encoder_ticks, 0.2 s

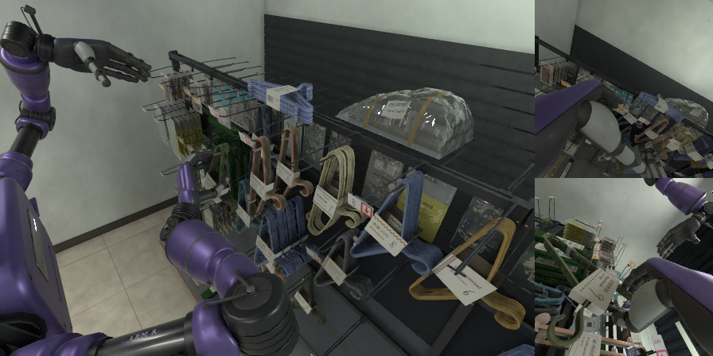R joints 109 33 -114 131 -25 -56 53, 732 46 1602, 98 21 -6, -17 91 38, 65, tips 27 45 217, 37 136 219, 7 136 219, -22 136 212, -48 134 191. L joints 108 67 -38 121 90 -91 111, 561 356 1942, 44 -76 -48, -86 -51 2, 168, tips 26 19 216, 37 -182 218, 7 -183 219, -22 -184 213, -49 -181 180. Torso joints 782. Camera 294 -831 2247, 50 65 -57, 79 -61 0
3294,2423,754,3536,1763,1416,2654,65,27,45,217,37,136,219,7,136,219,-22,136,212,-48,134,191,3271,2811,1619,3426,3078,1011,3312,168,26,19,216,37,-182,218,7,-183,219,-22,-184,213,-49,-181,180,782

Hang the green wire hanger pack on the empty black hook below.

3243,2503,752,3565,1692,1426,2701,51,24,72,210,37,122,217,7,124,217,-21,132,212,-48,134,191,3272,2810,1618,3427,3076,1010,3313,168,26,19,216,37,-182,218,7,-183,219,-22,-184,213,-49,-181,180,783
